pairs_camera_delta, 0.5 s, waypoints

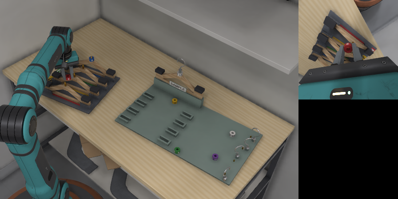R -380 -109 1845, -2 72 69, -92 26 -29, 24. Camera 1376, 3 -72 -69

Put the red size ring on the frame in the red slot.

position x=-21 y=-6 z=+5 rotation rx=+0.3 ry=+0.3 rz=+0.8 grip=-24
